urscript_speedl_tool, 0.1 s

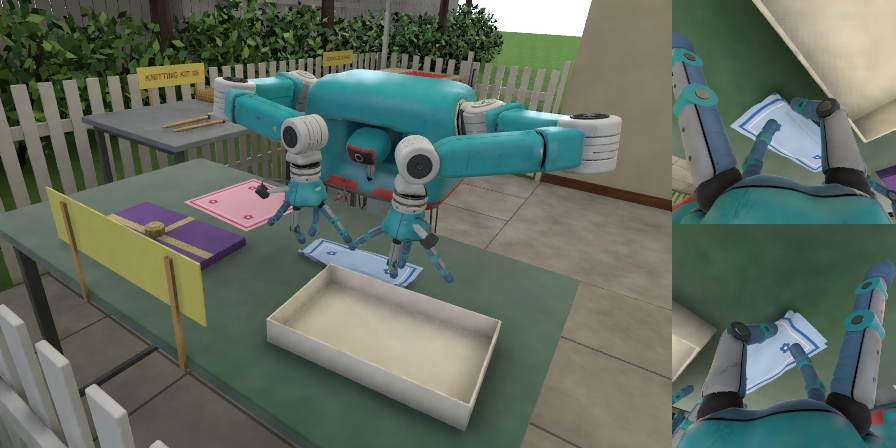R -41 430 814, 4 100 -2, 47 0 88, 24, tips 0 -18 123, 92 0 112, 0 19 123, -96 0 108. L 137 432 701, -3 100 2, -46 1 -89, 24, tips 0 19 124, 96 0 109, 0 -19 123, -96 0 108. Base. Camera 1284, 2 44 90, 100 -5 0

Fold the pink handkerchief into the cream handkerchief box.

speedl(in_tool([0.000, 0.002, -0.067, 0.00, 0.00, 0.00]), a=5) # right
rq_move(207) # right
set_thumb([0.000, 0.000, 0.000]) # right
set_index([0.000, 0.000, 0.000]) # right
set_middle([0.000, 0.000, 0.000]) # right
set_ring([0.000, 0.000, 0.000]) # right
speedl(in_tool([-0.003, 0.006, -0.069, 0.00, 0.00, 0.00]), a=5) # left
rq_move(206) # left
set_thumb([0.000, 0.000, 0.000]) # left
set_index([0.000, 0.000, 0.000]) # left
set_middle([0.000, 0.000, 0.000]) # left
set_ring([0.000, 0.000, 0.000]) # left
set_base([0.000, 0.000, 0.00])
